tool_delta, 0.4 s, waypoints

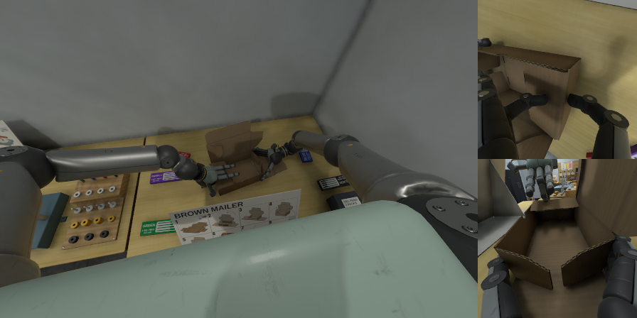R 83 717 410, -91 23 -35, -36 1 93, 126, tips 0 -85 139, 23 81 142, 0 81 142, -23 81 143. L -96 690 309, 36 91 22, -85 41 -34, 27, tips 0 24 130, 23 -100 131, 0 -21 127, -23 -100 131. Base. Head -12 58. Camera 1536, 0 85 53, 100 0 0

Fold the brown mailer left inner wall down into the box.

R499501501499500500500t500528511i500486506m500486506r500486506 L502511522468507502503t500500499i500497497m500497506r500497497 B500500500 E501500
